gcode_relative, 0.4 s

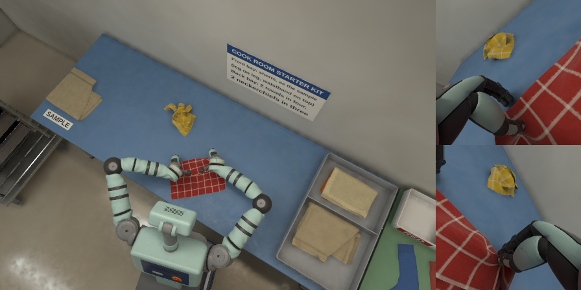R 628 -45 42, 0 0 -100, 91 41 0, 0, tips 13 33 104, 18 40 105, 3 40 105. L 553 139 16, 2 1 -100, -90 -45 -2, 36, tips 12 -15 104, 17 -64 106, 4 -64 105. Base. Camera 136 -251 1707, 32 11 -94, 27 -96 -2

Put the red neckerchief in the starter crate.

T1 G91 G1 X0.0 Y0.0 Z0.0 A0.0 B0.0 C0.0 S0.5
T2 G91 G1 X-0.1 Y0.0 Z-5.8 A0.0 B0.0 C0.0 S36.3
